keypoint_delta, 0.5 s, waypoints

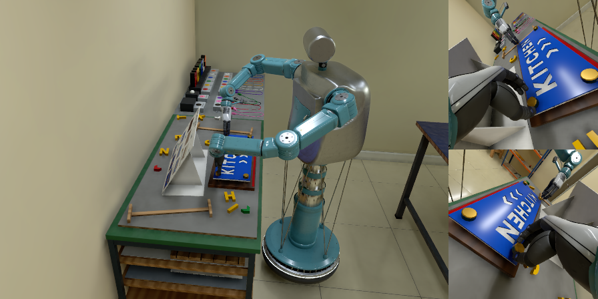R 36 910 1762, 0 100 0, -12 0 -99, 20, tips 16 29 124, 24 63 125, 6 63 125. L -6 898 1373, 0 100 4, 11 4 -99, 40, tips 15 -19 124, 24 -74 125, 7 -75 125. Base. Camera 1820, 1 50 86, 100 -2 0

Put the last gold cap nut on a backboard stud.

R500510500498501485501500514t501514496i499493498m500493497 L500500501501500493500501502t500500500i500500500m500500500 B500500500
